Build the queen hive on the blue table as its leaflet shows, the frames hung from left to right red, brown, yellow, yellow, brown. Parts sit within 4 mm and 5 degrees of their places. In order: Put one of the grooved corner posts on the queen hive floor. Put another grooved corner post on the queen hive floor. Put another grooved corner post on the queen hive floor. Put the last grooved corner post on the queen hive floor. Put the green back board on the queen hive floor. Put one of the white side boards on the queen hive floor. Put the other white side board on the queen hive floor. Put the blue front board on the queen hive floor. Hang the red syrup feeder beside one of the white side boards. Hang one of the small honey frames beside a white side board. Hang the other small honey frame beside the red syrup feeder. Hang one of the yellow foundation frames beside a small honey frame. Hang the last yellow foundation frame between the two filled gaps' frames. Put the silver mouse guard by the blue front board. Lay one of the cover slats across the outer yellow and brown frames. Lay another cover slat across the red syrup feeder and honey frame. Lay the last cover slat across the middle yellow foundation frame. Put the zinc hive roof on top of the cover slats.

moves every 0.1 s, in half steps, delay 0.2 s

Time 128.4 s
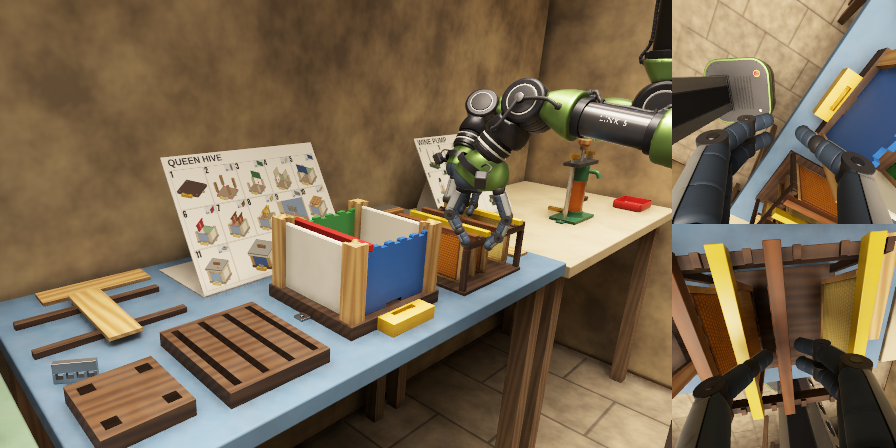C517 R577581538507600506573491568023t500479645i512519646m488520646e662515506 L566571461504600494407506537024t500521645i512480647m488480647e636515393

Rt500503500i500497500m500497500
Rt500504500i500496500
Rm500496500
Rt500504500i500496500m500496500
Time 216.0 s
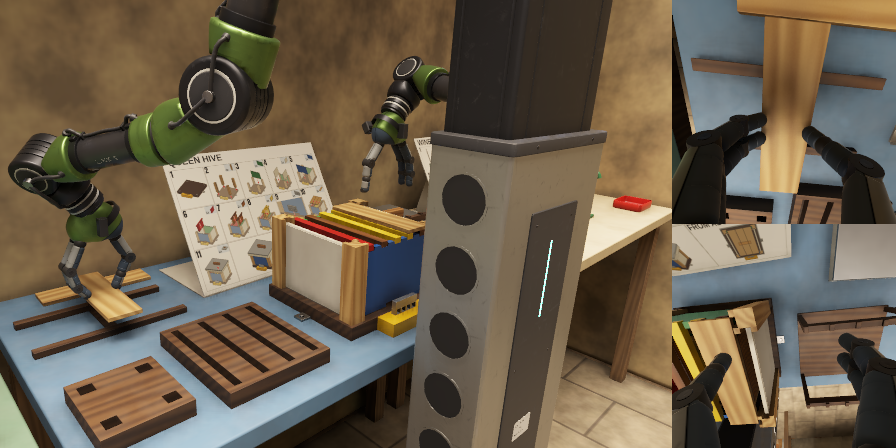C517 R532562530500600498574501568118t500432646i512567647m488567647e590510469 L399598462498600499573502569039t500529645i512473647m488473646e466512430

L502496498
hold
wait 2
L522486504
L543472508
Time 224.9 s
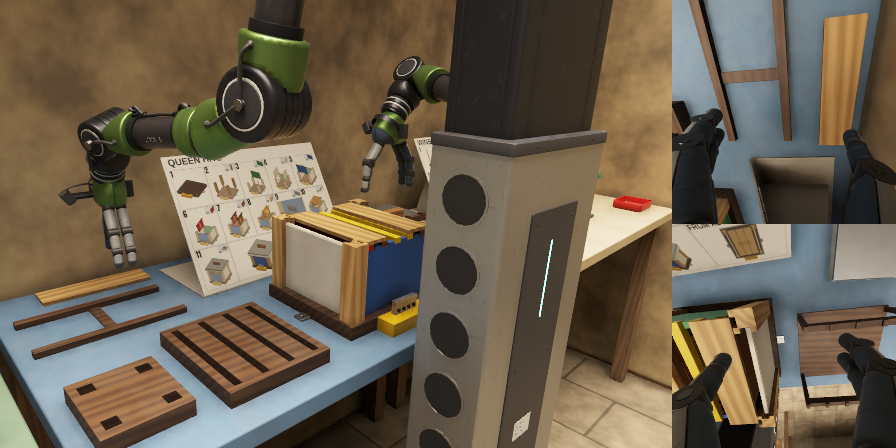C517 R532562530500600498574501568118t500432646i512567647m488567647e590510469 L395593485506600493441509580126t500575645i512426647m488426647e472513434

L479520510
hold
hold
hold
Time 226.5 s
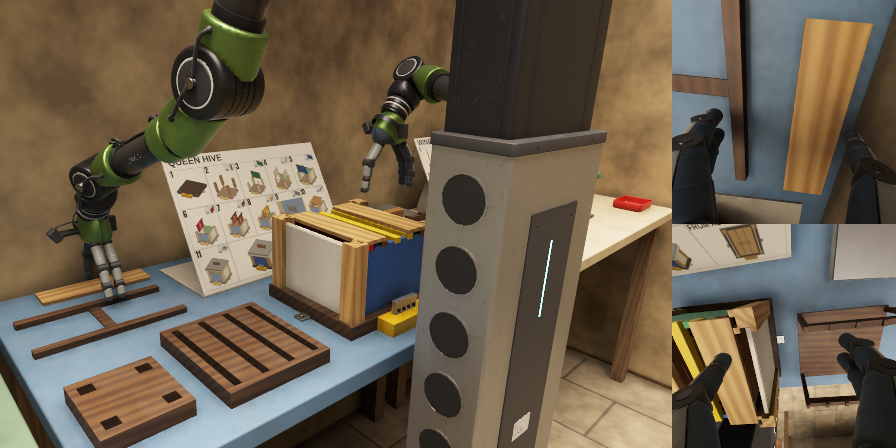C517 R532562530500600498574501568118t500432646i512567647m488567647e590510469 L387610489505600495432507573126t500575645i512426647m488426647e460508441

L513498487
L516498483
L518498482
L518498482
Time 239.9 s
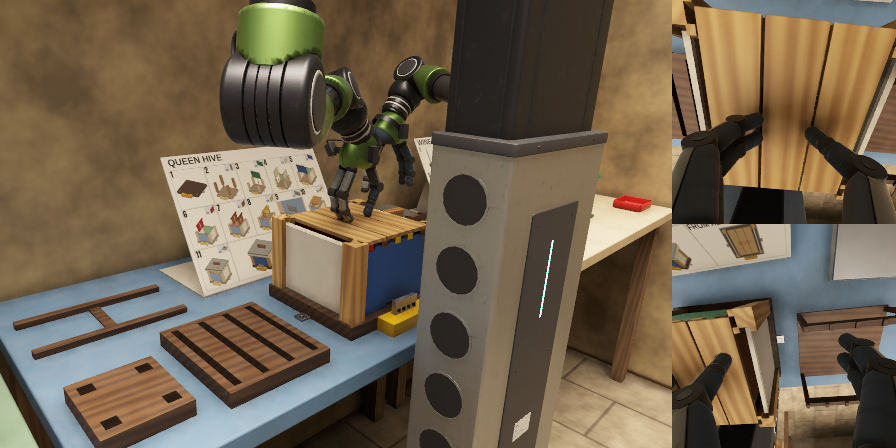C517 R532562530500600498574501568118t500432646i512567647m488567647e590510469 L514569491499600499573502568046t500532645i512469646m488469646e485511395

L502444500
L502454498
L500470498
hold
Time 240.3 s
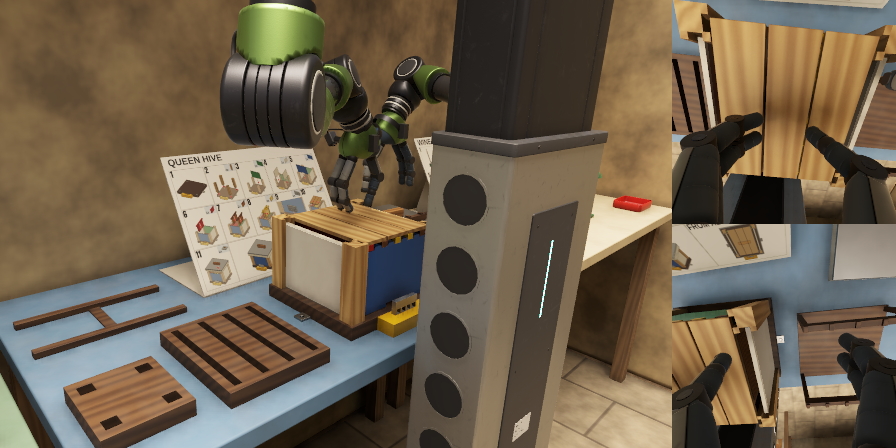C517 R532562530500600498574501568118t500432646i512567647m488567647e590510469 L514562491499600499573501568046t500532645i512469646m488469646e485511396

L500496500
hold
hold
hold
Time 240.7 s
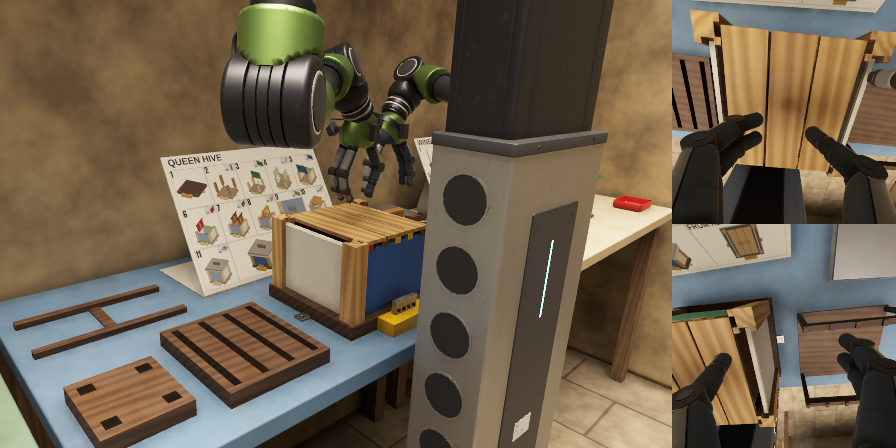C517 R532562530500600498574501568118t500432646i512567647m488567647e590510469 L514559491499600499573502568046t500532645i512469646m488469646e486511396

hold
L500500500
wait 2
R502502520 L484490495502498500500
R504506543 L465478489504494500500
R509510575500502500500 L440464480506488501500
R515516598 L420452472508484501500
R517524614 L405442467510480501500
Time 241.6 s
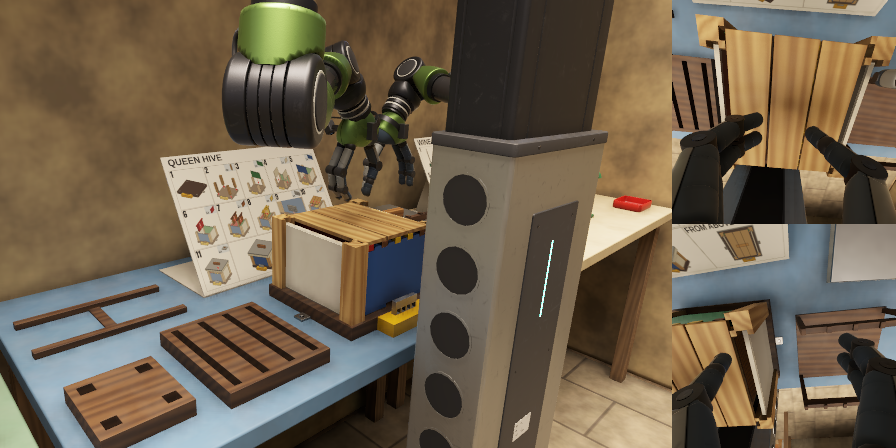C517 R533563534499600498574502568118t500432646i512567647m488567647e586512472 L511557491499600500572501570046t500532645i512469646m488469646e487510392

R519532622502502500500 L401436464512478501500
R518536624 L401436463512478501500
R520540624502504500500 L409440465512480503500
R520542624 L426450471508482503500
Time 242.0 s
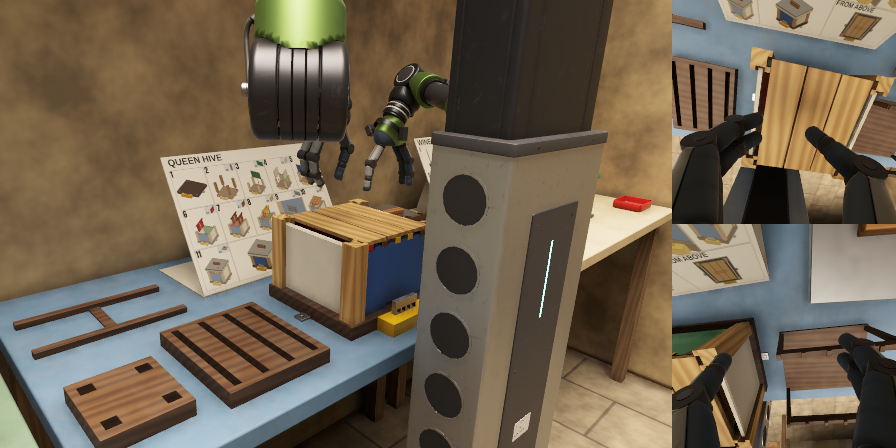C517 R535567553499600498574502567118t500432646i512567647m488567647e577515487 L495548486499600506563496577046t500532645i512469646m488469646e498507384

R521544622 L446464479506486503500
R521544622502502498500 L469478487
R521546622 L485490493
R521546622
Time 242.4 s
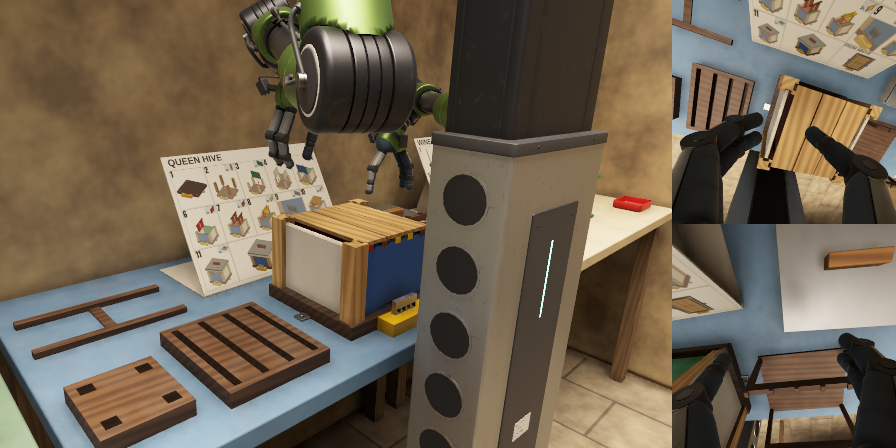C517 R539575574499600498575502566118t500432646i512567647m488567647e572515505 L483540481498599511555492583046t500532645i512469646m488469646e508505384

R521546620
R521544615502502500500
R520544604
R516538584504502498500
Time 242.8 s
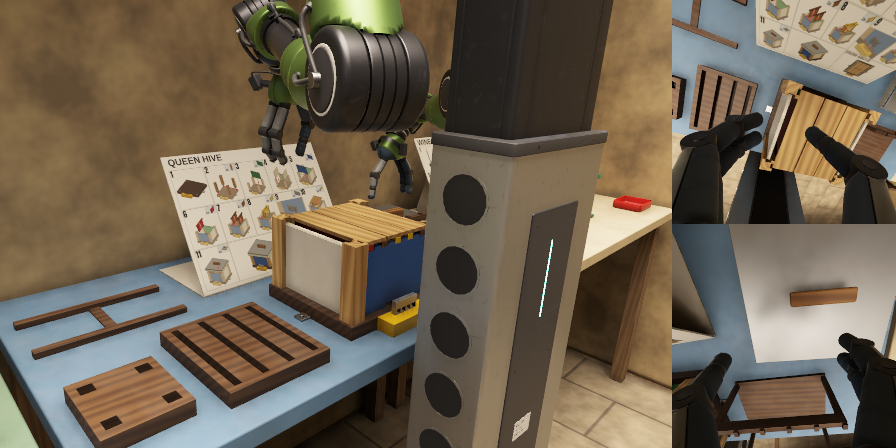C517 R542583595499600499576501565118t500432646i512567647m488567647e569511526 L482539481497599511555492583046t500532645i512469646m488469646e509505384

R512528559
R509516533
hold
hold
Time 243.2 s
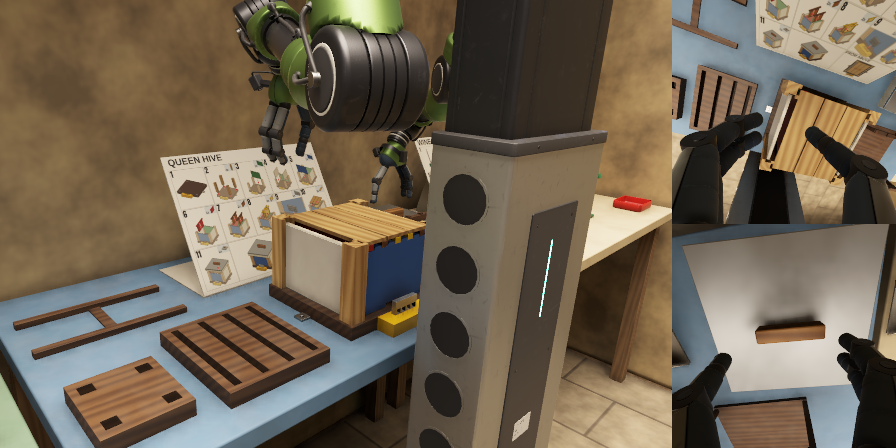C517 R545589609500600500577500564118t500432646i512567647m488567647e568505540 L482539481497599511555492583046t500532645i512469646m488469646e509505384

hold
hold
hold
hold
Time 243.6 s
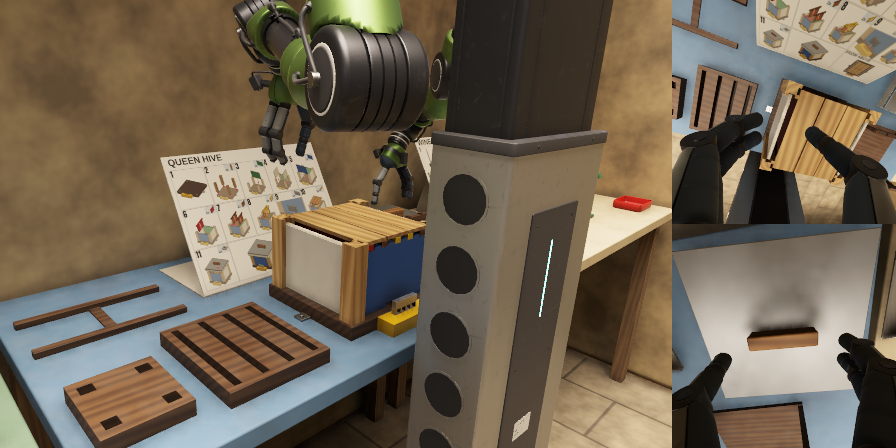C517 R545590610500600500577500564118t500432646i512567647m488567647e568504541 L482539481497599511555492583046t500532645i512469646m488469646e509505384

hold
R498498496
hold
hold
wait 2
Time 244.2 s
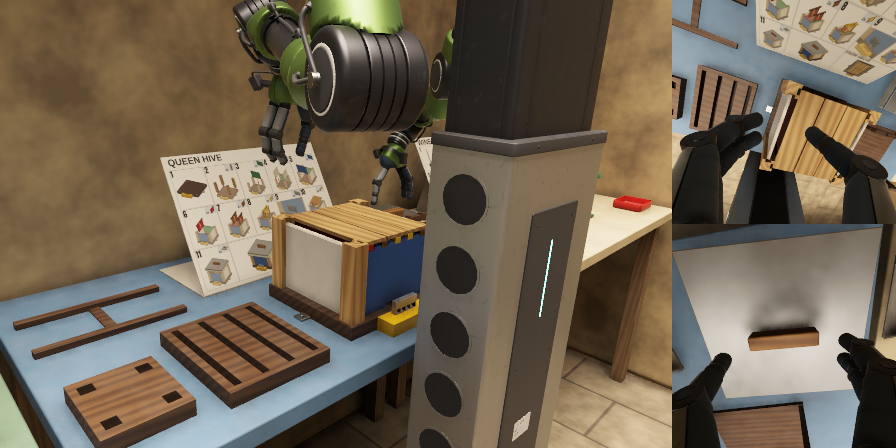C517 R545590610500600500577500564118t500432646i512567647m488567647e568504540 L482539481497599511555492583046t500532645i512469646m488469646e509505384

R500512498
R500526498
R500544498
R500554498500500502500
R500552496
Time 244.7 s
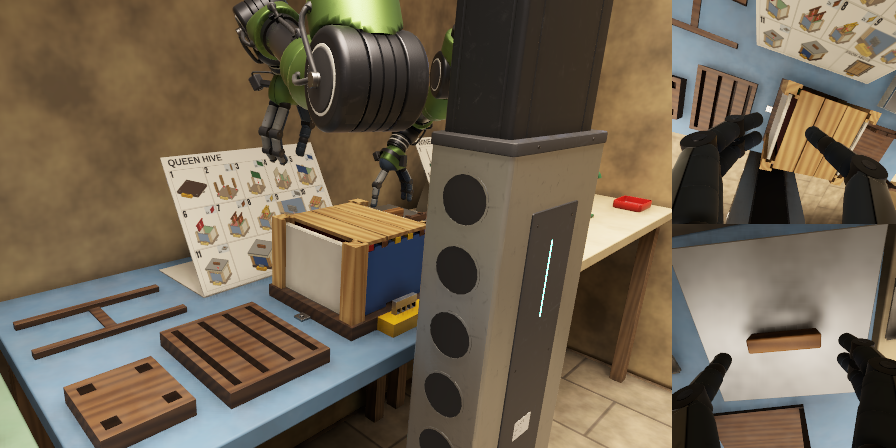C517 R545594610500600500577500564118t500432646i512567647m488567647e568503542 L482539481497599511555492583046t500532645i512469646m488469646e509505384

R500542496
R500524498
hold
hold
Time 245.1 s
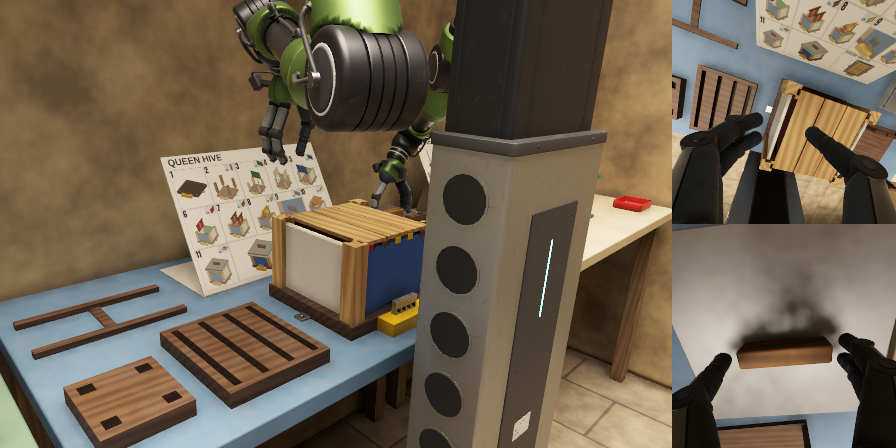C517 R545601610499600500577501564118t500432646i512567647m488567647e568499548 L482539481497599511555492583046t500532645i512469646m488469646e509505384

Rt500504500i500497500m500496500
Ri500496500
Rt500504500i500496500m500496500
Rt500504500i500496500m500496500
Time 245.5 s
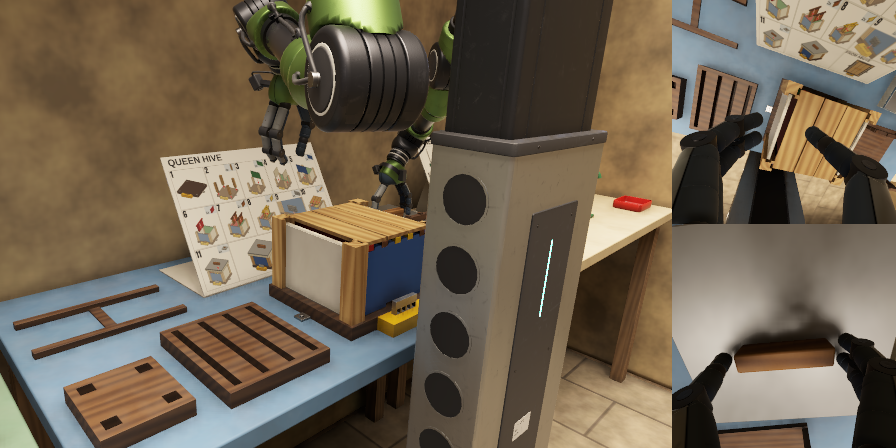C517 R545602610499600500577501564110t500436646i512563647m488563647e568499549 L482539481497599511555492583046t500532645i512469646m488469646e509505384

Rt500504500i500496500m500496500
Rt500504500i500496500m500496500
Rt500504500i500496500m500496500
Rt500504500i500496500m500496500
Rt500504500i500496500m500496500
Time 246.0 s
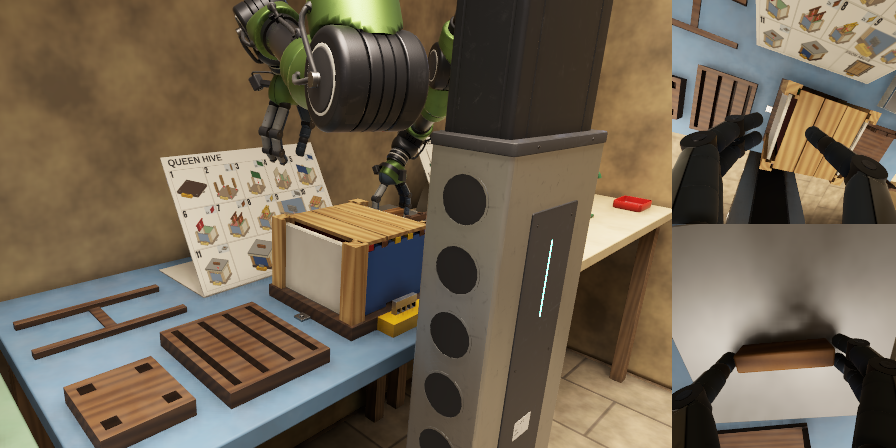C517 R545602610499600500577501564099t500442646i512558647m488558647e568499549 L482539481497599511555492583046t500532645i512469646m488469646e509505384

Rt500504500i500496500m500501500
Rt500506501i500496501m500495501
Rt500520500i500485501m500484501
Rt500534498i500474500m500473500
Rt500537496i500471499m500471499
R500494498t500537495i500469498m500469498
R500478498
R500456498
R500440498500500500500
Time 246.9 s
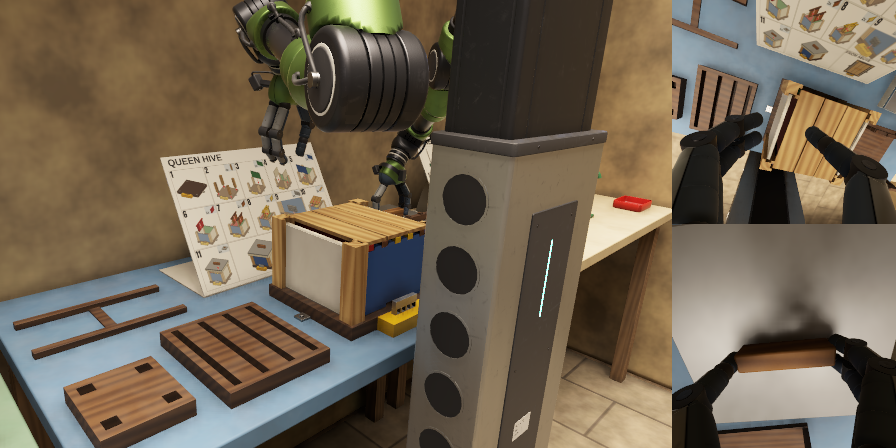C517 R545602610499600500577500564093t500446646i512556647m488556647e568500548 L482539481497599511555492583046t500532645i512469646m488469646e509505384

R500438496
R500452496
hold
hold
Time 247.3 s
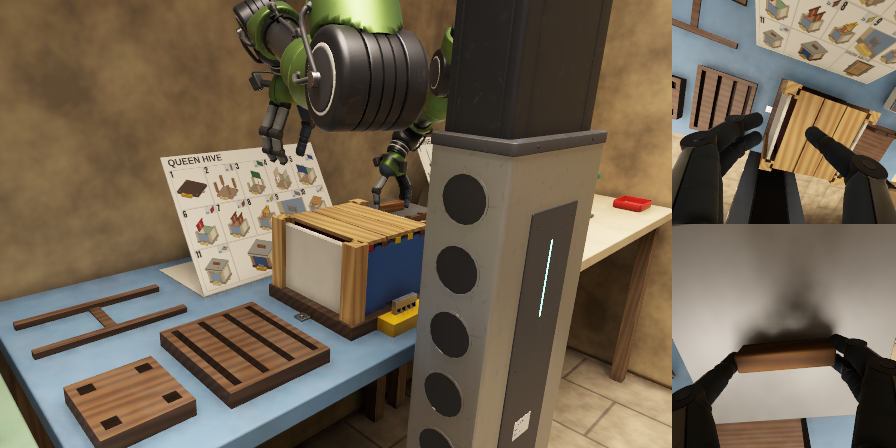C517 R545594609499600500577501564093t500446645i512556647m488556647e568504541 L482539481497599511555492583046t500532645i512469646m488469646e509505384

hold
hold
hold
R497474490502502498500
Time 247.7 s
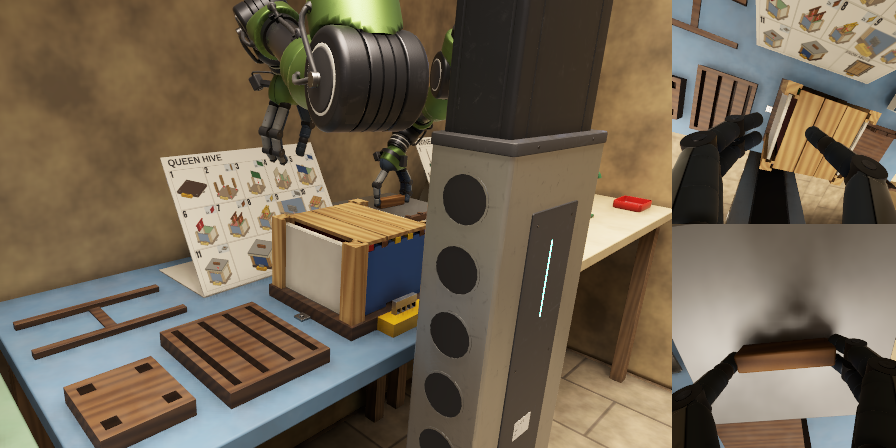C517 R545592610499600500577501564093t500446645i512556647m488556647e568504541 L482539481497599511555492583046t500532645i512469646m488469646e509505384

R496452480504506498500
R494422461506508497500
R493402445506510497500
R493390429508512497500
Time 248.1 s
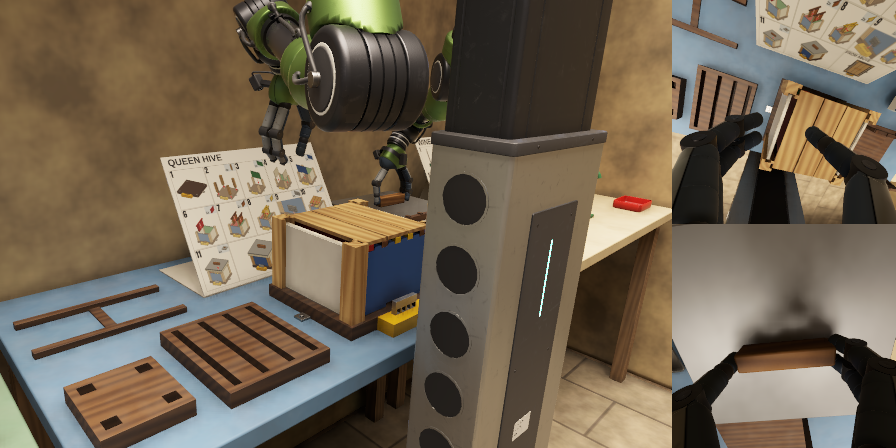C517 R544588608500600501578499563093t500446645i512556647m488556647e569507535 L482539481497599511555492583046t500532645i512469646m488469646e509505384

R496386419508514497500
R499392407508514497500
R503400400508514497500
R507414388508512499500
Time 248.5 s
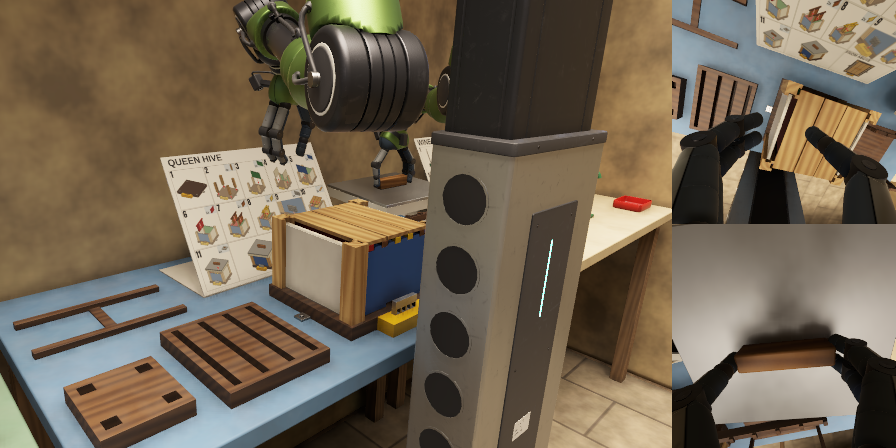C517 R544571597503600505582495557093t500446645i512556647m488556647e571513516 L482539481497599511555492583046t500532645i512469646m488469646e509505384

R507424380508512501500
R504436374506510503500
R496444371
R484452370
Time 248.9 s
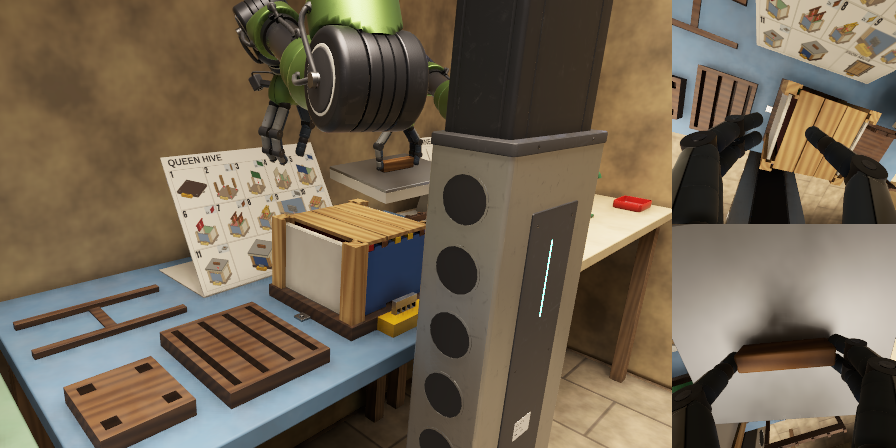C517 R544556576504599510586491550093t500446645i512556647m488556647e574516496 L482539481497599511555492583046t500532645i512469646m488469646e509505384

R474458371498498502500
R462468372496494502500
R456474373494492501500
R450482373494490501500
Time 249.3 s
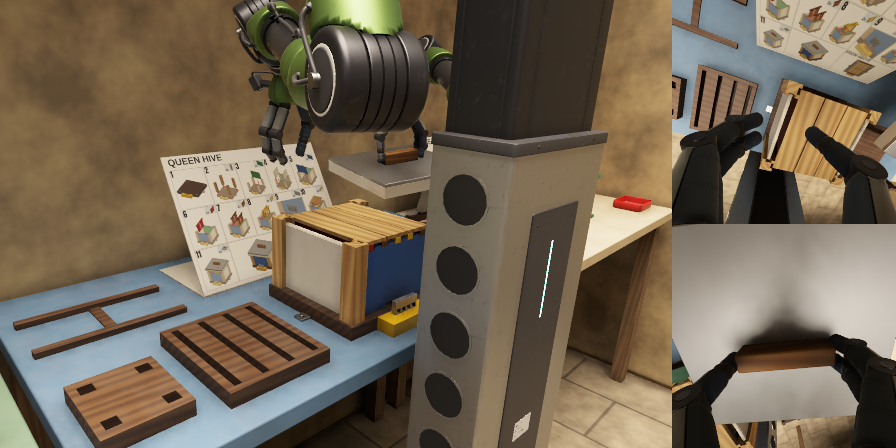C517 R541550557503599511587492549093t500446645i512556647m488556647e580514478 L482539481497599511555492583046t500532645i512469646m488469646e509505384

R448486374494490501500
R448492374494488501500
R448494374494488501500
R448496373492488501500 L500500498
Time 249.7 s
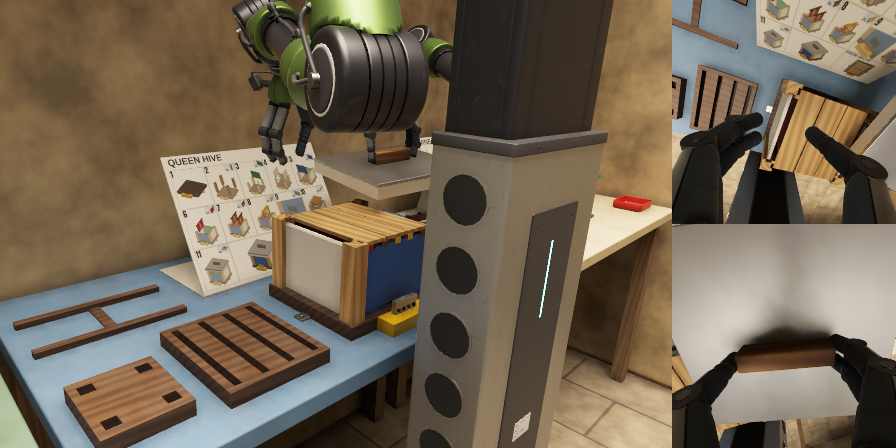C517 R532547534503600508583494555093t500446645i512556647m488556647e592510469 L482539481497599511555492583046t500532645i512469646m488469646e509505384

R446498372492486501500
R446500372494486503500
R448504374494486503500
R451508381494486503500
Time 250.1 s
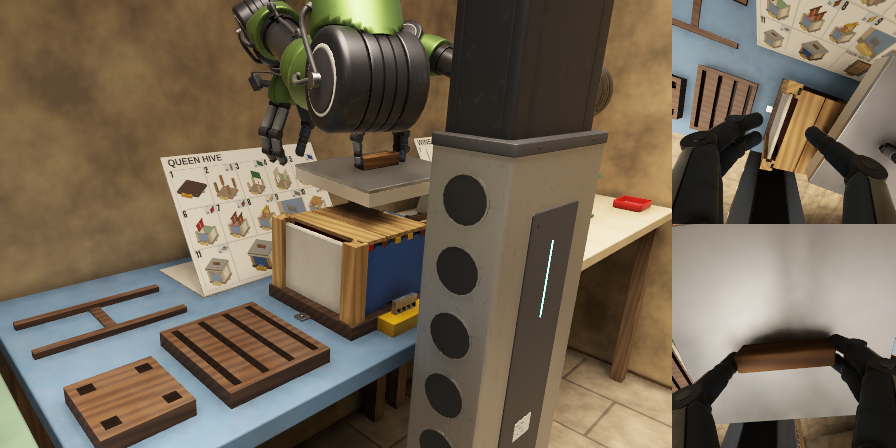C517 R524547515502600505580495560093t500446645i512556647m488556647e606507475 L482539481497599511555492583046t500532645i512469646m488469646e509505384

R458514392494486503500
R467522421
R481530450496494502500
R490524477
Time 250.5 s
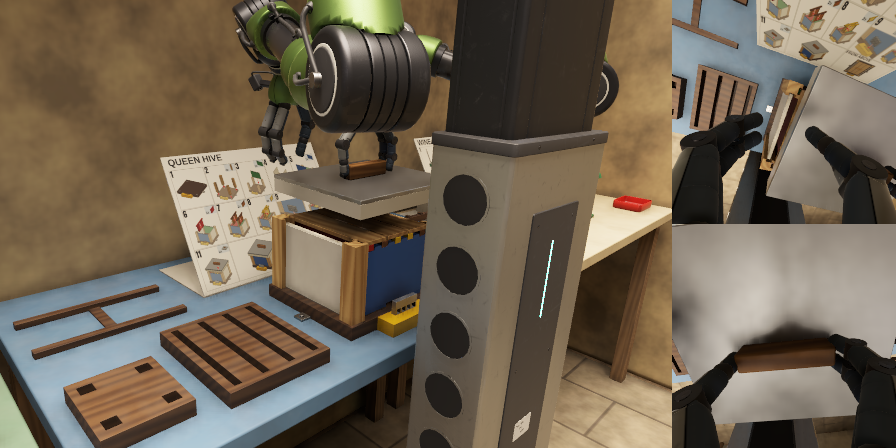C517 R516549496501600502575498566093t500446645i512556647m488556647e612507488 L482539481497599511555492583046t500532645i512469646m488469646e509505384

hold
R498502498
hold
hold
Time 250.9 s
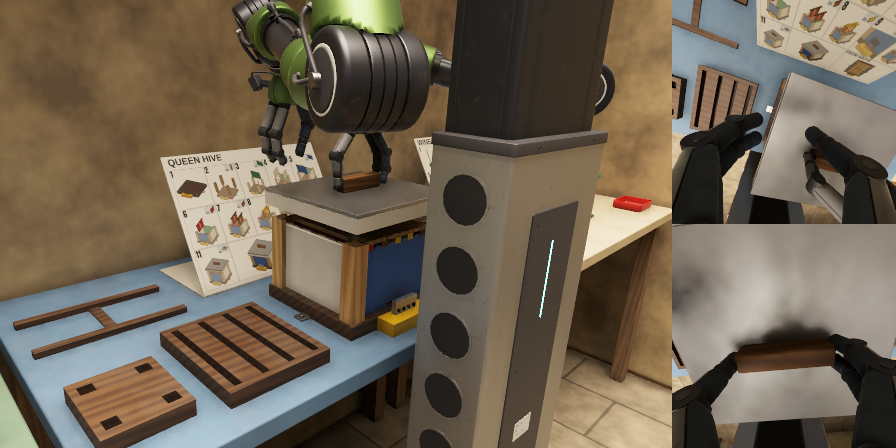C517 R515553491501600501574499568093t500446645i512556647m488556647e612508490 L482539481497599511555492583046t500532645i512469646m488469646e509505384

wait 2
R500502498
R500508498500500502500
R500518498
R500526500
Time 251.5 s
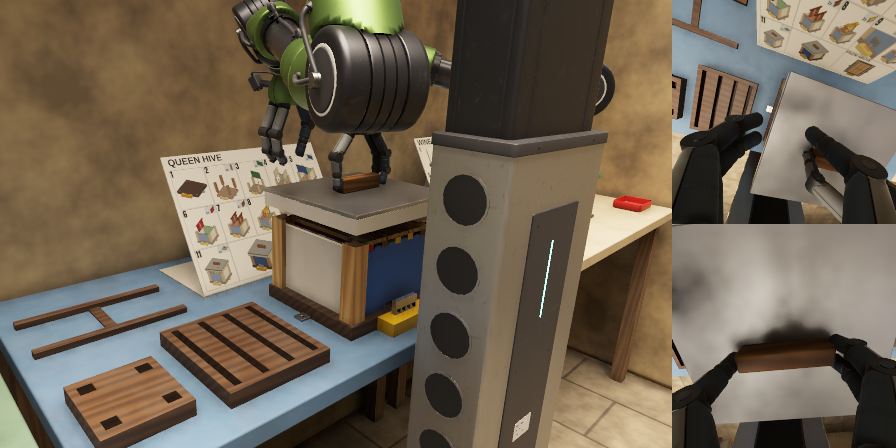C517 R514553491500600501574499568093t500446645i512556647m488556647e612507490 L482539481497599511555492583046t500532645i512469646m488469646e509505384

R500530500
R500532500
R500532500
R500532500
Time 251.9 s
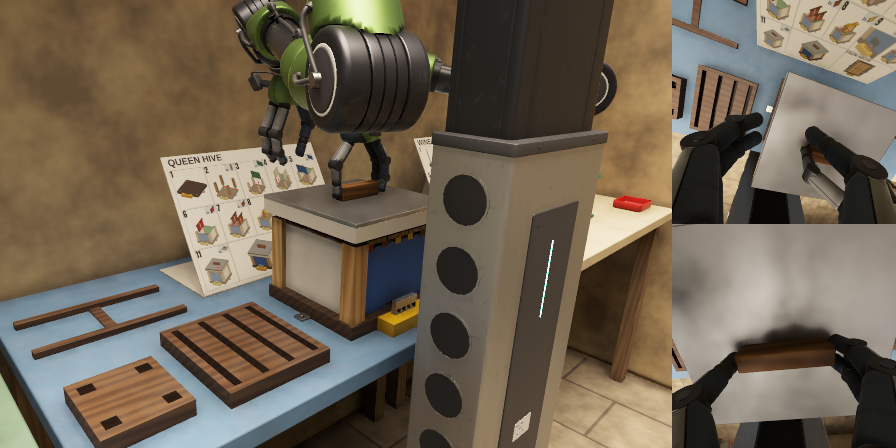C517 R514558491500600500574500568093t500446645i512556647m488556647e612507490 L482539481497599511555492583046t500532645i512469646m488469646e509505384

R502532500
R502528500
R502518498
R500508498
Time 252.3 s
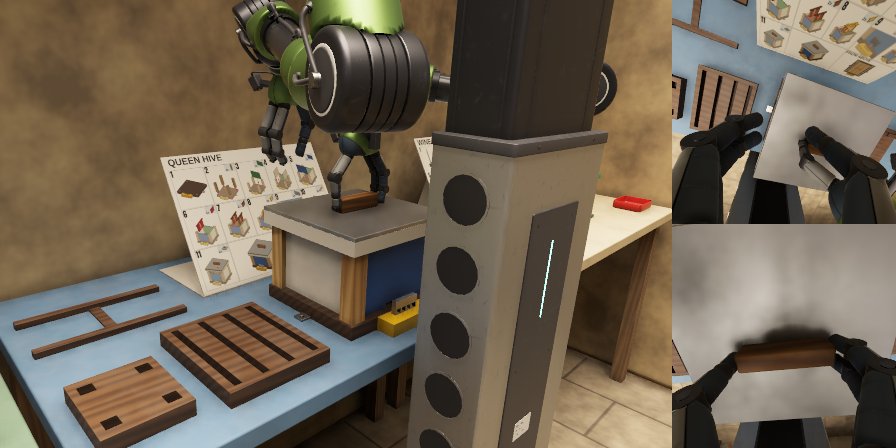C517 R514564491500600500574500568093t500446645i512556647m488556647e613507490 L482539481497599511555492583046t500532645i512469646m488469646e509505384

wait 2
R500502500t500528499i500477500m500477500
Rt500509501i500492501m500492501
Rt500499500i500501500m500501500
Rt500498500i500502500m500502500
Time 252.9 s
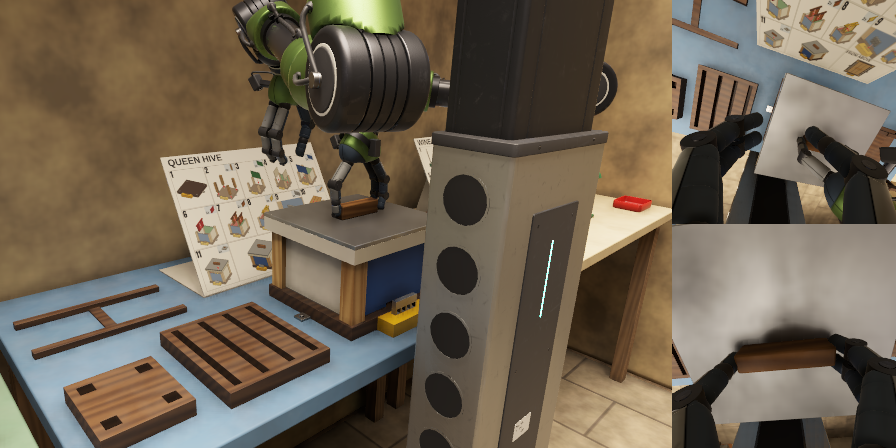C517 R514566491499600501574500568097t500444645i512558647m488558647e612507490 L482539480497599511555492583046t500532645i512469646m488469646e509505384

Rt500497500i500503500m500503500
Rt500497500i500504500m500504500
Rt500490500i500508500m500508500
Rt500492500i500504500m500505500
Rt500495500m500502500
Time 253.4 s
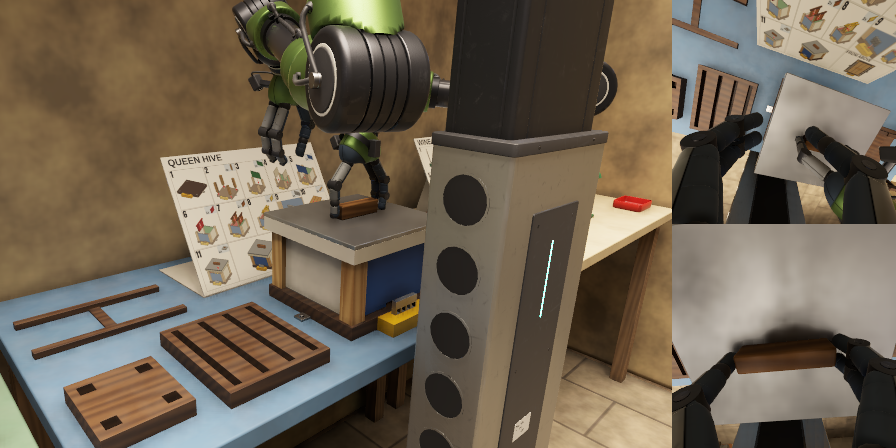C517 R514566491500600500574500568109t500437645i512564647m488564647e612507490 L482539481497599511555492583046t500532645i512469646m488469646e509505384

hold
R500496500
R500480500
R500460500
R503436506
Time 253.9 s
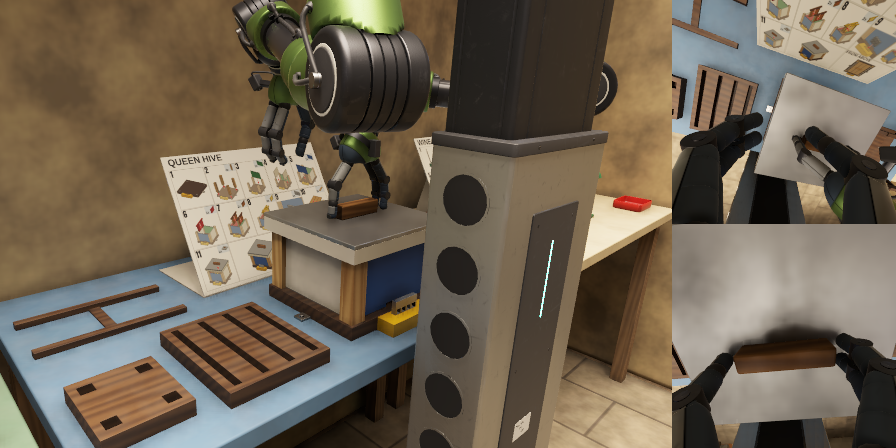C517 R514566491500600500574500568113t500434645i512564647m488564647e612507490 L482539481497599511555492583046t500532645i512469646m488469646e509505384

R508422517
R520424542
R532432567
R540442588
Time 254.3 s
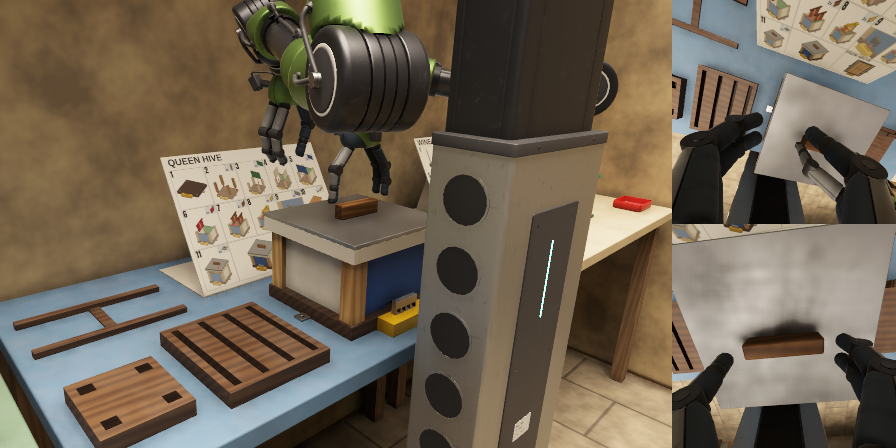C517 R515555493499600500574500568112t500434645i512564647m488564647e612507487 L482539481497599511555492583046t500532645i512469646m488469646e509505384

R545444599
R545448601
R543452595
R535462578
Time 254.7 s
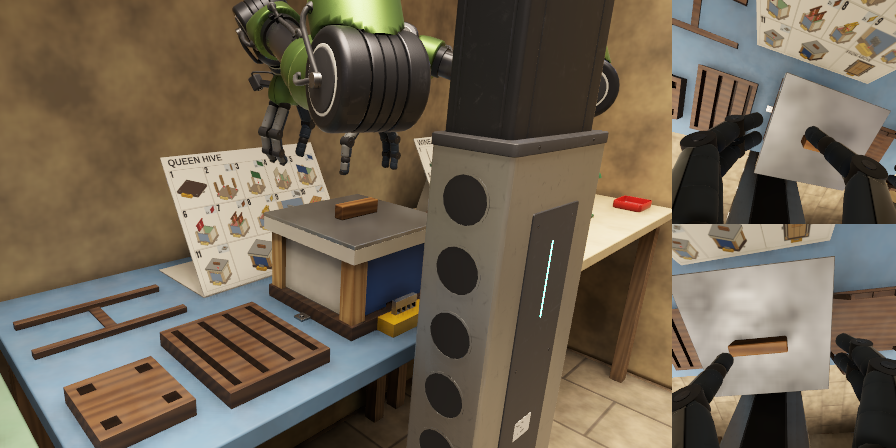C517 R522545507499600500574501568112t500434645i512564647m488564647e606507474 L482539480497599511555492583046t500532645i512469646m488469646e509505384

R527472559
R515484536
R508492517
hold
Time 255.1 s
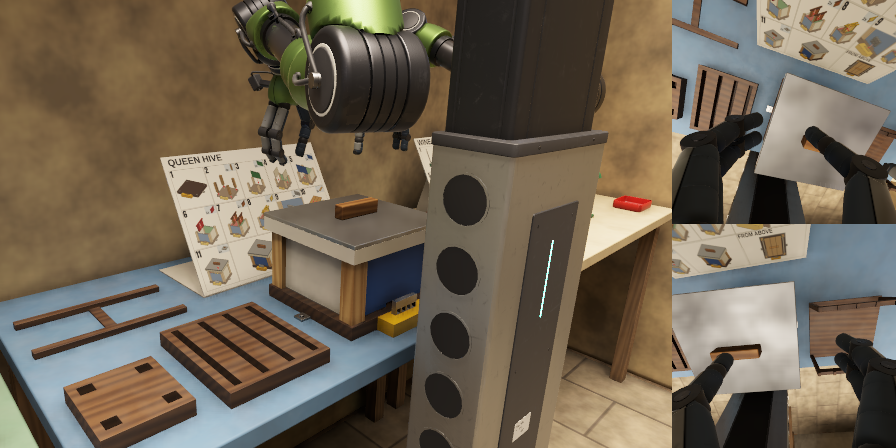C517 R527539520499600500574501568112t500434645i512564647m488564647e596510471 L482539481497599511555492583046t500532645i512469646m488469646e509505384

hold
hold
hold
hold
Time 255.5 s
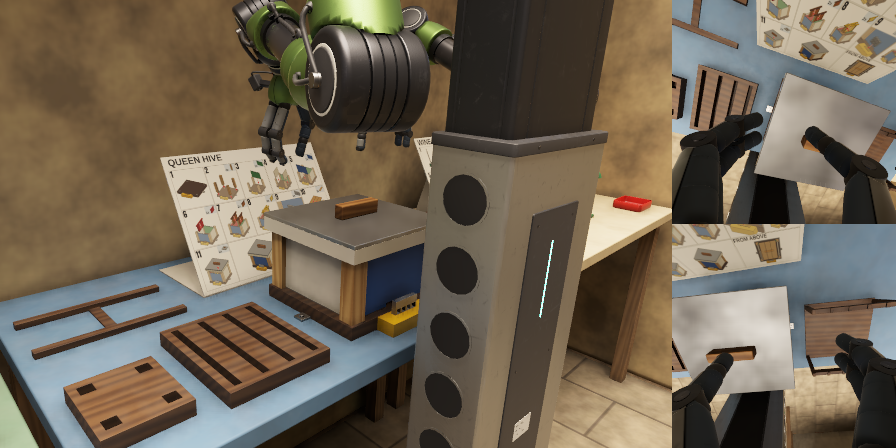C517 R528538521499600500574500568112t500434645i512564647m488564647e595510472 L482539481497599511555492583046t500532645i512469646m488469646e509505384

hold
hold
hold
hold
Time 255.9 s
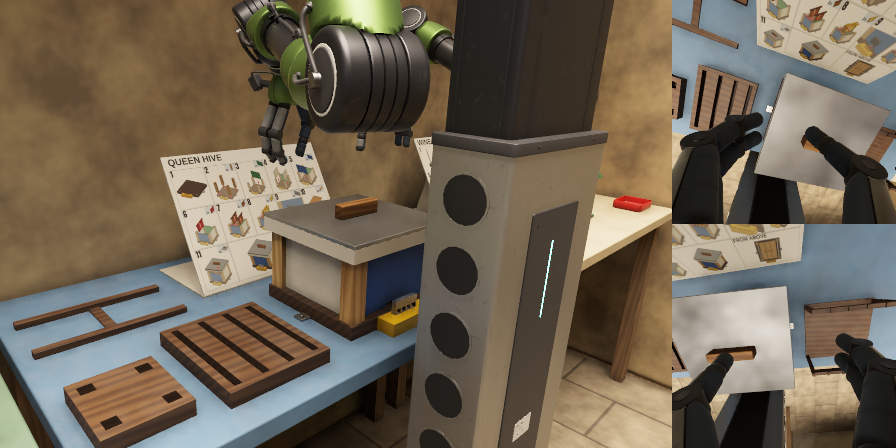C517 R528538521500600500574500568112t500434645i512564647m488564647e595510472 L482539481497599511555492583046t500532645i512469646m488469646e509505384

hold
hold
hold
hold
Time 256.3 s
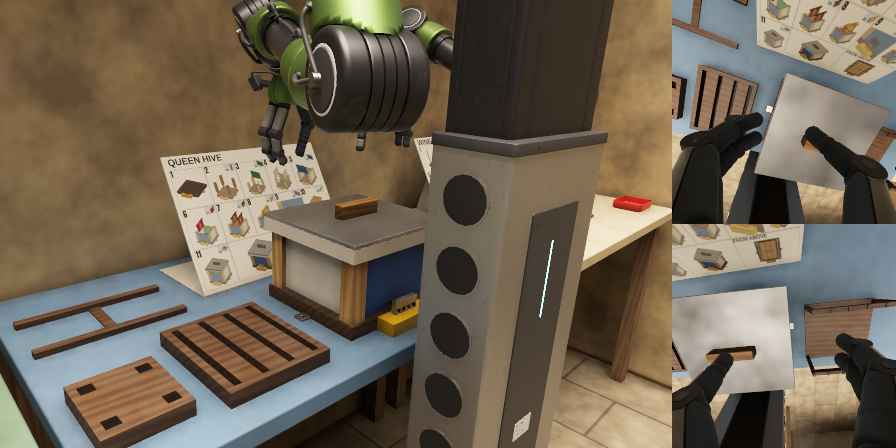C517 R528538521500600500574500568112t500434645i512564647m488564647e595510472 L482539481497599511555492583046t500532645i512469646m488469646e509505384

done
